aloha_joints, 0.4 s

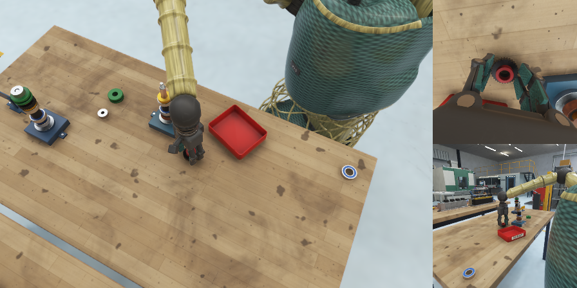R joints 118 10 65 96 117 70 59, 679 158 33, 0 0 -100, 29 -96 0, 52. Torso joints 396. Camera 805 639 966, -20 -44 -87, -92 40 1
[2.060, 0.169, 1.143, 1.681, 2.046, 1.219, 1.030, 0.46, 0.396]

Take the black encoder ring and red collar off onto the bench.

[2.048, 0.165, 1.132, 1.684, 2.032, 1.203, 1.037, 0.38, 0.396]
